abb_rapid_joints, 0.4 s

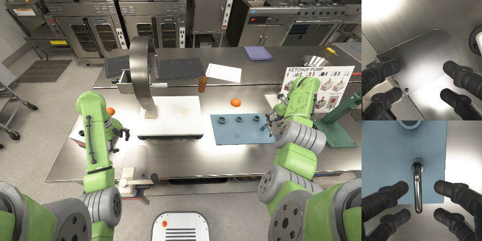R joints 33 41 37 16 142 115 -163, 578 -522 123, 1 0 -100, 2 -100 0, 28, tips 18 -22 147, 18 22 146, -18 22 147, -18 -22 147. L joints 14 -34 94 57 71 -161 -151, 430 281 177, 0 0 -100, 88 -48 0, 45, tips 18 31 147, 18 -30 146, -18 -31 147, -18 31 147. Torso joints 818. Base. Head 0 53. Camera 108 -2 767, 60 0 -80, -1 -100 0
T_ROB_R: MoveAbsJ [33.2,41.0,37.3,16.2,142.1,115.1,-162.5], vmax, fine, tool0;
T_ROB_R: g_MoveTo 27.5;
T_ROB_R: Set_thumb [18.4,-21.8,146.7];
T_ROB_R: Set_index [18.4,21.7,146.4];
T_ROB_R: Set_middle [-18.4,21.8,146.5];
T_ROB_R: Set_ring [-18.4,-21.6,146.6];
T_ROB_L: MoveAbsJ [13.6,-33.6,93.7,57.0,71.4,-160.9,-151.2], vmax, fine, tool0;
T_ROB_L: g_MoveTo 45.4;
T_ROB_L: Set_thumb [18.4,31.0,146.6];
T_ROB_L: Set_index [18.4,-30.4,146.2];
T_ROB_L: Set_middle [-18.4,-31.2,146.9];
T_ROB_L: Set_ring [-18.4,30.7,146.6];
Set_torso [818.1];
Set_base [0.0,0.0,0.0];
Set_head [-0.5,52.8];

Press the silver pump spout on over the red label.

T_ROB_R: MoveAbsJ [32.8,41.0,31.4,18.5,146.2,108.6,-158.7], vmax, fine, tool0;
T_ROB_R: g_MoveTo 27.6;
T_ROB_R: Set_thumb [18.4,-22.0,146.7];
T_ROB_R: Set_index [18.4,22.0,146.5];
T_ROB_R: Set_middle [-18.4,21.7,146.3];
T_ROB_R: Set_ring [-18.4,-21.9,146.7];
T_ROB_L: g_MoveTo 45.6;
T_ROB_L: Set_thumb [19.0,30.7,146.5];
T_ROB_L: Set_index [18.4,-30.6,146.4];
T_ROB_L: Set_middle [-18.4,-31.2,147.0];
T_ROB_L: Set_ring [-18.4,30.8,146.6];
Set_base [0.0,-0.1,0.0];
